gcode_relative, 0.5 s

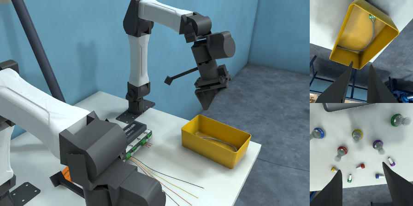R 398 -294 118, 3 -2 -100, -5 100 -3, 75. L 386 240 162, 39 7 -92, -19 98 -1, 31. Camera 662 -496 606, -47 73 -50, 84 54 0

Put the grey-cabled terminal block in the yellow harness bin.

T1 G91 G1 X0.0 Y-0.1 Z0.0
T2 G91 G1 X-2.4 Y0.1 Z-1.0 A0.2 B1.6 C0.0 S30.8
